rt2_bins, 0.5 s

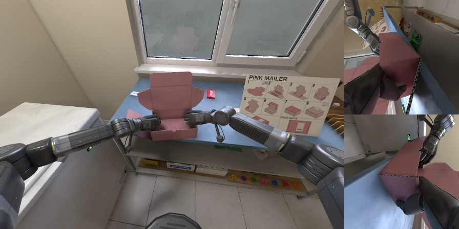R 615 -54 30, 66 8 -74, -15 99 -3, 4, tips 16 41 123, 21 60 123, 4 60 123, -12 61 121, -27 64 109. L 576 167 36, 80 8 -60, -10 100 0, 0, tips 14 -41 123, 20 -53 125, 6 -51 124, -12 -50 121, -28 -49 109. Base. Head 6 38. Camera 126 10 543, 72 8 -69, 11 -99 -1

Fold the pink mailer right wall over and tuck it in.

0 127 128 110 128 128 128 255 127 117 135 128 132 129 128 132 130 128 131 129 128 128 128 126 128 129 128 127 128 255 128 128 128 128 128 128 128 128 128 128 128 128 128 128 128 128 128 128 128 128
